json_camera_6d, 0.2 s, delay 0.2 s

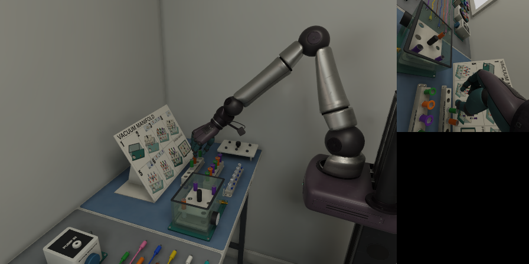R 6 88 1056, -22 75 63, -81 22 -54, 13, tips 15 27 124, 15 66 126, 7 44 74, -10 41 66, -22 39 60. Base. Camera 643, -1 -92 -39
{"arm": {"position": [0.006, 0.088, 1.056], "rotation": [0.538, 0.630, -0.560, -0.815, 0.218, -0.537], "gripper": 0.013, "thumb": [0.015, 0.027, 0.124], "index": [0.015, 0.066, 0.126], "middle": [0.007, 0.044, 0.074], "ring": [-0.010, 0.041, 0.066], "little": [-0.022, 0.039, 0.060]}, "base": [0.000, 0.000, 0.000]}

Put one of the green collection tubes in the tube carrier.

{"arm": {"position": [-0.025, 0.105, 1.138], "rotation": [0.525, 0.589, -0.614, -0.837, 0.223, -0.501], "gripper": 0.012, "thumb": [0.015, 0.027, 0.124], "index": [0.015, 0.066, 0.126], "middle": [0.007, 0.043, 0.073], "ring": [-0.010, 0.040, 0.066], "little": [-0.021, 0.039, 0.059]}, "base": [0.000, 0.000, 0.000]}
